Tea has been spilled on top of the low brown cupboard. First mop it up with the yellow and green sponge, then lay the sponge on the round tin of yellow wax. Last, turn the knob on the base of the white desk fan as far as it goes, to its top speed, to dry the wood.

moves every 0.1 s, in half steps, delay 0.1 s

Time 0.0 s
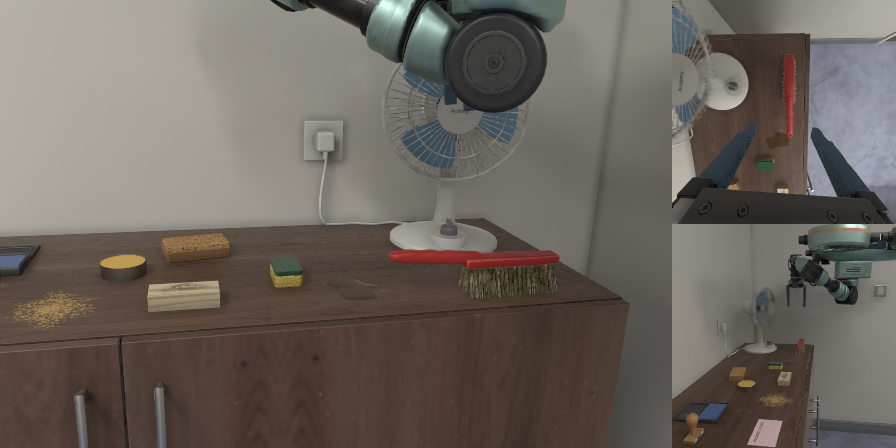C517 R547527479511599503513501401080e478482438

hold
R492506499500494500500
R480518501502484501500
R463532500504472501500
R448544501503460503500
R440554500504454501500
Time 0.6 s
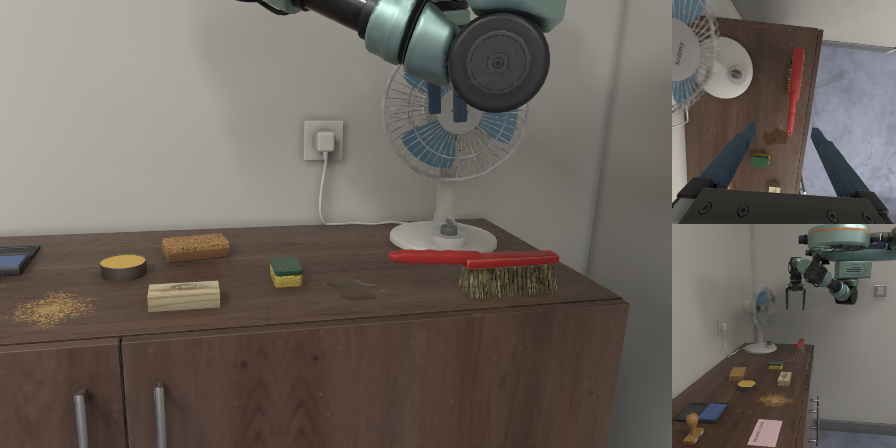C517 R540532479509599506529503404080e475483434

R435558500506450502500
R434556499506450500500
R434556499506450500500
R433556501506450500500
R433556501507450499500
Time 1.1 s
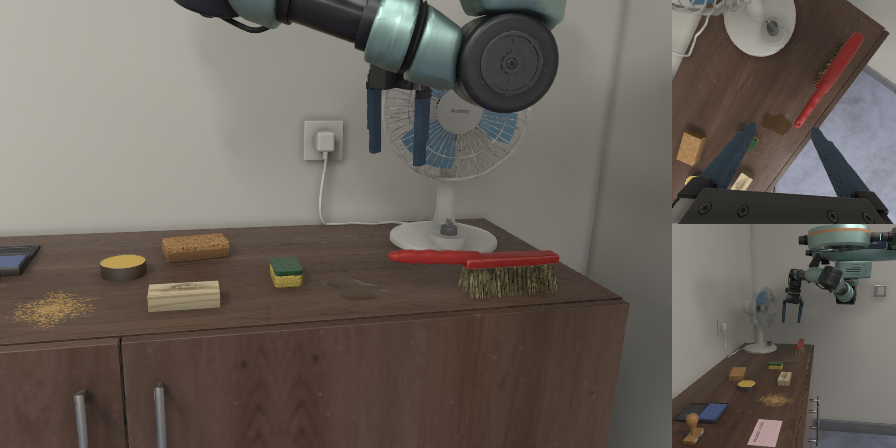C517 R520550479503599515573508432080e469490413

R434556499510450497500
R435556500510450497500
R435558500510450496500
R434556499510450496500
R434556499510450496500
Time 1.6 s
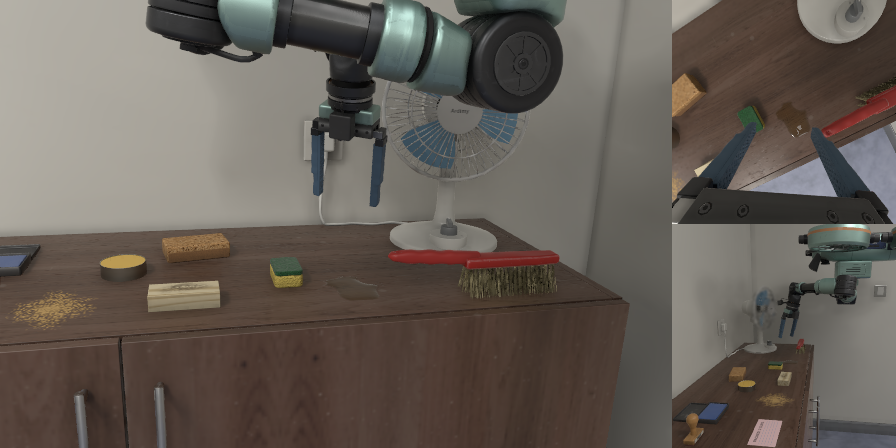C517 R502566479498597524597508476080e468499397

R434556499511452494500
R435554500512454492500
R440550500512456492500
R452540500509464495500
R468528500506476496500
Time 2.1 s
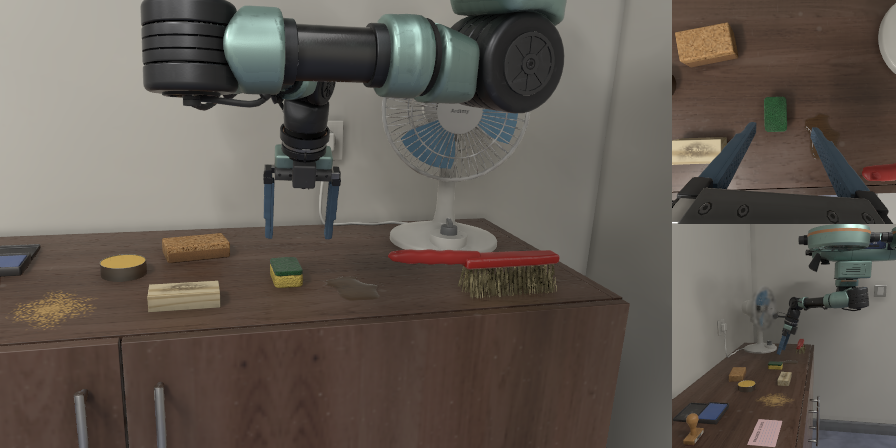C517 R486579479493595532599502515080e469508388

R481516499503486497500
hold
hold
hold
hold
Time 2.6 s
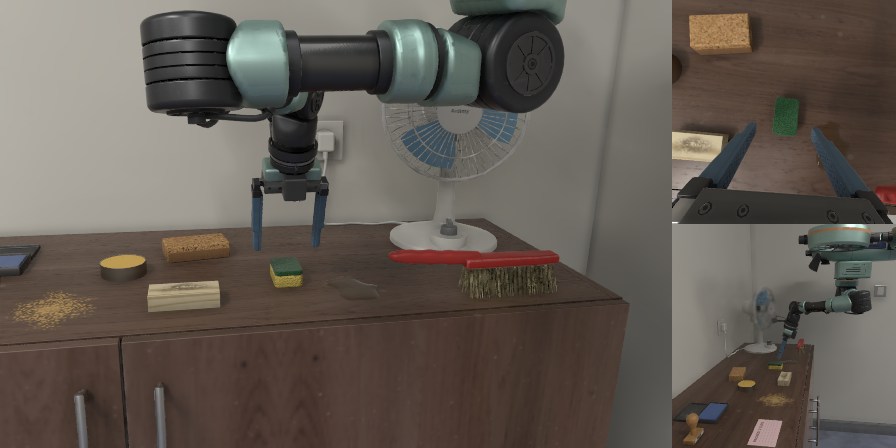C517 R483582479492594533597500524080e470512386

R499516508
R499534514
R497546518
R498552521
R499544519
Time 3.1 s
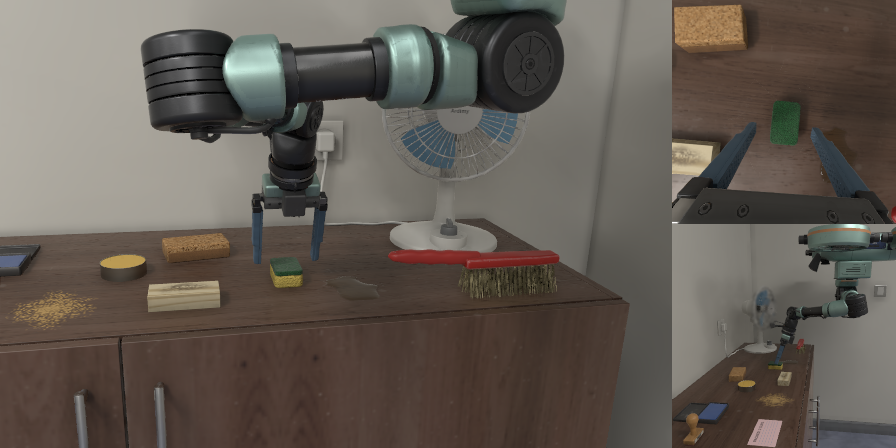C517 R483592483492594533597500524080e469518391

R499532513
R500516506
hold
hold
R500500500500500500460
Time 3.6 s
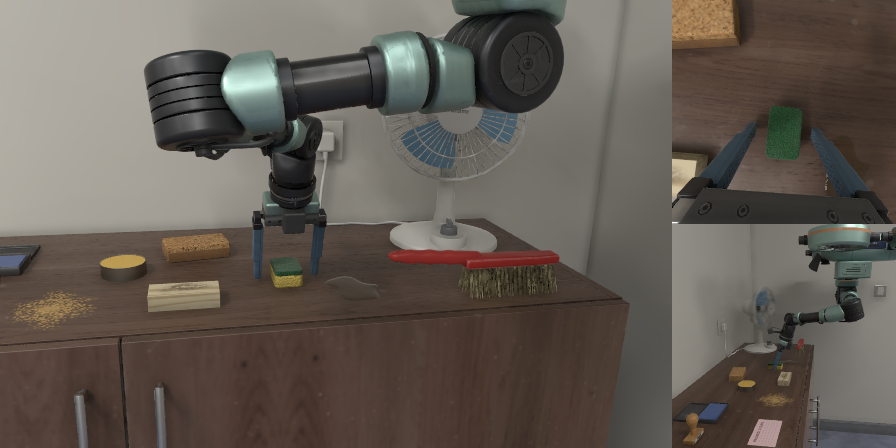C517 R482596485492594533597500524080e469520393

R500500500500500500460
R500500500500500500460
R500500500500500500461
hold
hold
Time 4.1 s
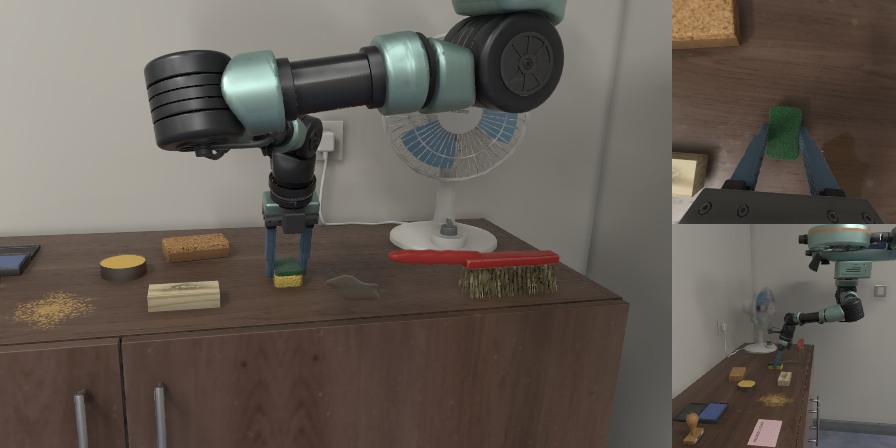C517 R482596485492594533597500524030e469520393

hold
hold
hold
hold
R500496500
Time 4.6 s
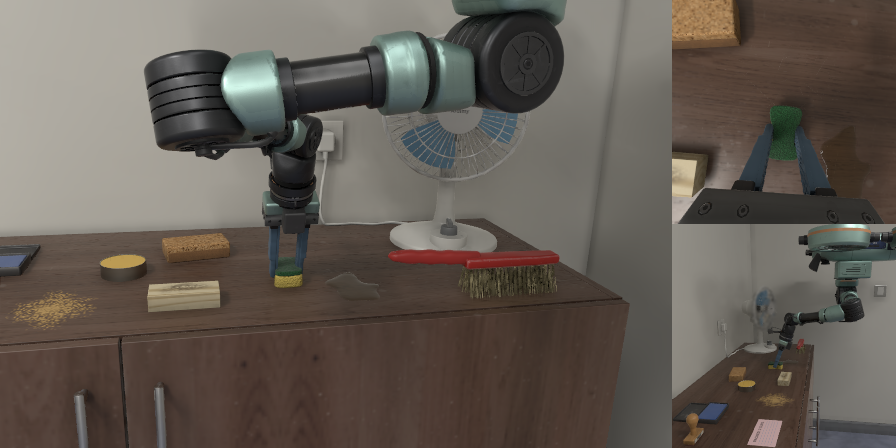C517 R482596485492594533597500524029e469520393

R500482500e501486498
R500466500e501468498
R500456500e500456500
R500454500e500454500
R500458500e500456500
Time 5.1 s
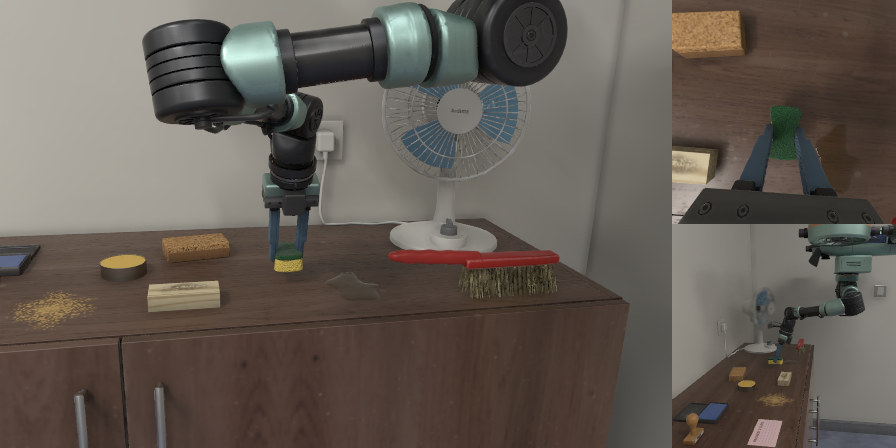C517 R482588485492594533597500524029e469514392

R500470500e500466500
R500486500
hold
hold
hold
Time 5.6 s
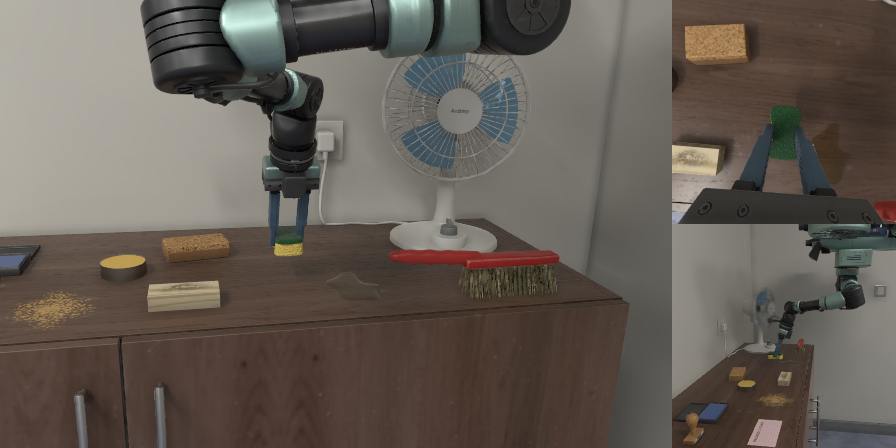C517 R482582485492594533597500524029e469507393

hold
R516504493500512500500
R532510485500522500500
R544514477500528500500
R552518473500534500500
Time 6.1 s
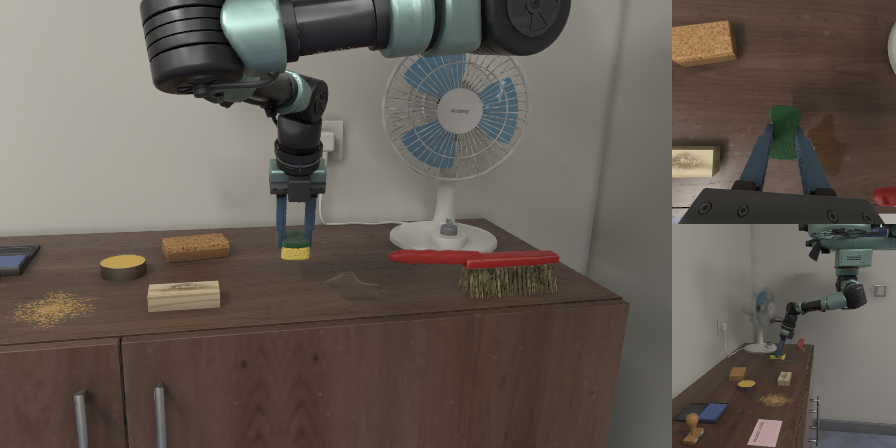C517 R487584483496594533599500513029e469507391

R554520472500536500500
R556518473500536500500
R556518473500536500500
R554518472500536500500
R554518472500536500500
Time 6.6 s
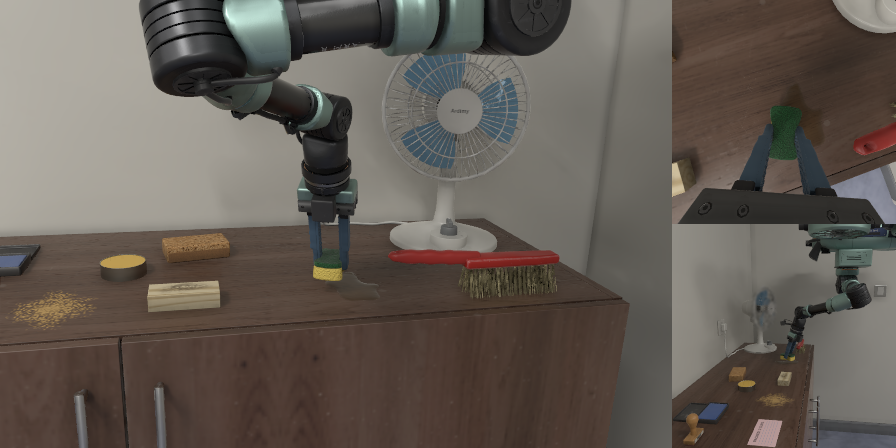C517 R502589475507594533598500479029e470506388

R554518472500534500500
R554522472500528500500
R546524475498520499500
R530520484
R514514493
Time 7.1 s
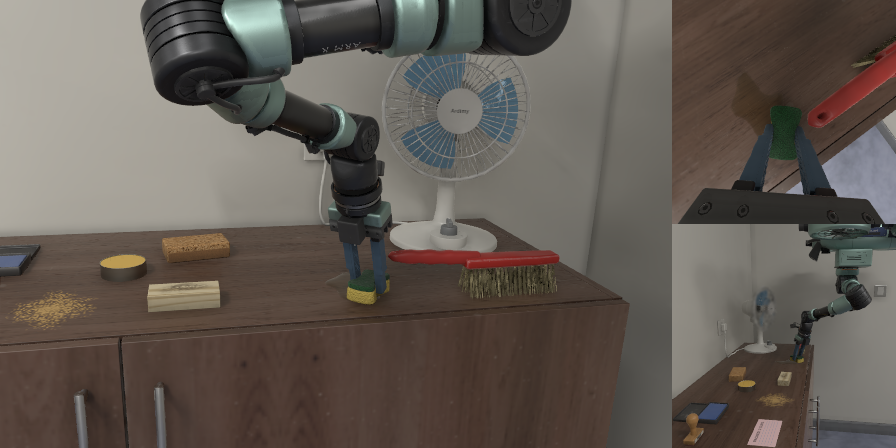C517 R516595468515594530589500454029e470508388

R494506504500494500500
R477502514500488500500
R461502523500482500500
R452500528500476500500
R453500531500472500500
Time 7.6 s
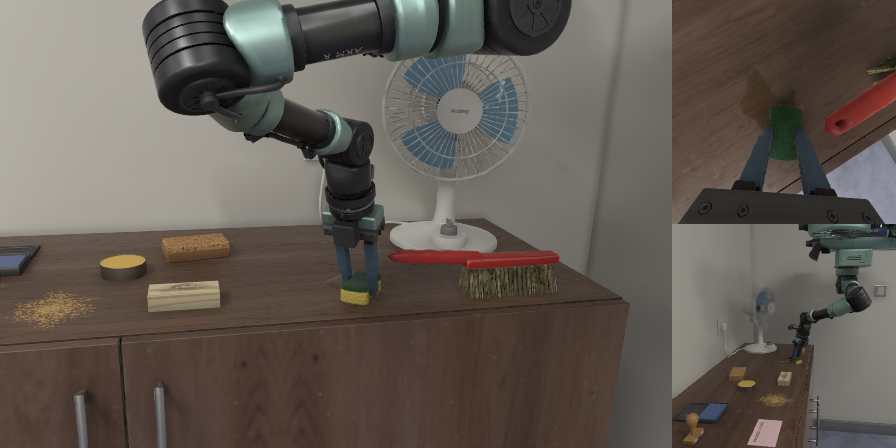C517 R510596472511594532594500466029e471510388

R456502534500468500500
R462500541500466500500
R471500546500466500500
R484502550501466503500
R497500551501468503500
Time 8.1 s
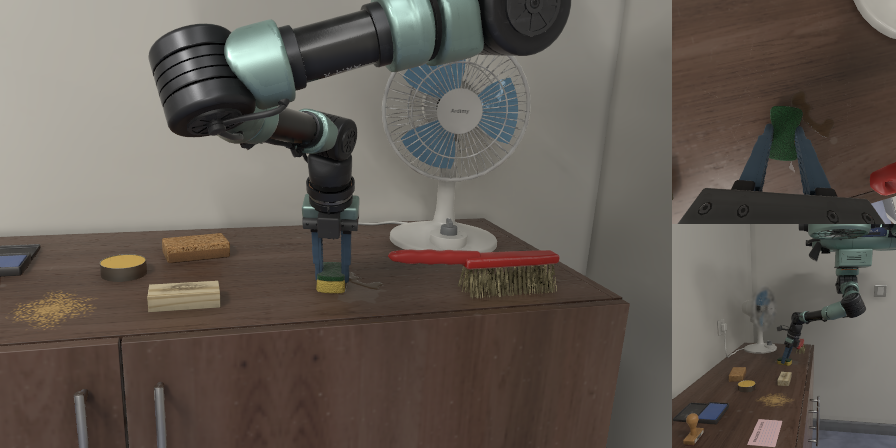C517 R501596482502594533600499494029e471516392

R512500546500472500500
R523502535500478500500
R531500519500482500500
R538500507502486501500
R544500492502488501500
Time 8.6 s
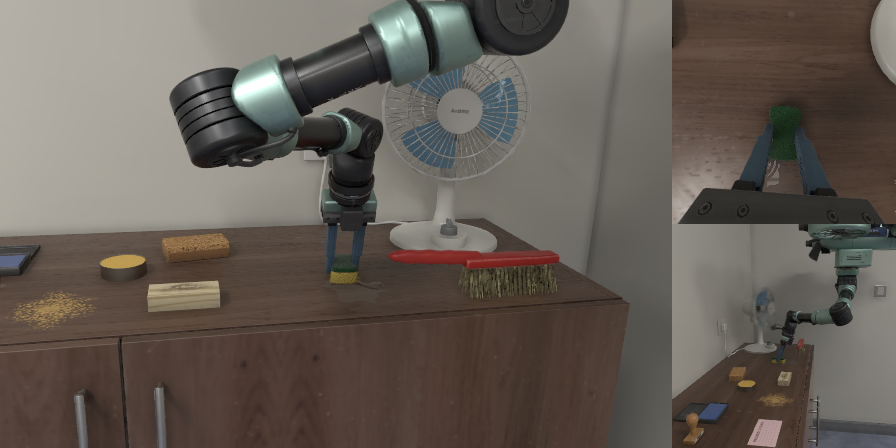C517 R506596491494594533598500517029e472525405

R543500478500492500500
R539502468500494500500
R531500465
R519494473
R503486486498498499500
